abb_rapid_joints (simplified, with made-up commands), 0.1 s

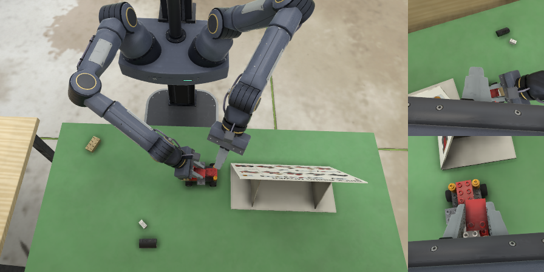R joints 7 83 47 70 127 -41 -42, 562 120 100, 4 57 -82, 100 -8 0, 31. L joints 24 33 42 86 136 -41 4, 623 175 353, 53 -25 -81, -42 -91 0, 0. Torso joints 574. Base. Camera 949 111 1214, -44 2 -90, -2 100 3
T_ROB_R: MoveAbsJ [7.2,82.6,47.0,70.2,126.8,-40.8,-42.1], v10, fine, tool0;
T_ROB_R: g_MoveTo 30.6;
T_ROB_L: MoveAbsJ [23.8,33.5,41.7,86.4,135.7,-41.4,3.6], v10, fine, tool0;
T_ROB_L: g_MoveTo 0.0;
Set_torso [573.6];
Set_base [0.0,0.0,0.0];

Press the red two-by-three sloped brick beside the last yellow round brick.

T_ROB_R: MoveAbsJ [2.7,86.0,47.5,66.4,127.0,-42.2,-44.0], v300, fine, tool0;
T_ROB_R: g_MoveTo 0.0;
T_ROB_L: MoveAbsJ [23.8,33.6,41.7,86.5,135.6,-41.3,3.6], v10, fine, tool0;
Set_base [0.0,0.1,0.0];
